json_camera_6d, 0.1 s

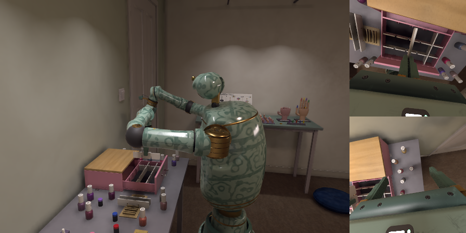R -199 31 1539, -40 89 24, 10 -22 97, 110. L -154 197 1261, -1 98 22, 17 -21 96, 3. Base. Camera 661, 1 -97 -23
{"right": {"position": [-0.199, 0.031, 1.539], "rotation": [-0.914, -0.407, -0.004, 0.096, -0.225, 0.970], "gripper": 0.110}, "left": {"position": [-0.154, 0.197, 1.261], "rotation": [-0.985, -0.046, 0.166, 0.173, -0.213, 0.962], "gripper": 0.003}, "base": [0.000, 0.000, 0.000]}

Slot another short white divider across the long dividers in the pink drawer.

{"right": {"position": [-0.199, 0.031, 1.539], "rotation": [-0.914, -0.407, -0.004, 0.096, -0.224, 0.970], "gripper": 0.110}, "left": {"position": [-0.150, 0.211, 1.301], "rotation": [-0.985, -0.053, 0.164, 0.171, -0.222, 0.960], "gripper": 0.000}, "base": [0.000, 0.000, 0.000]}
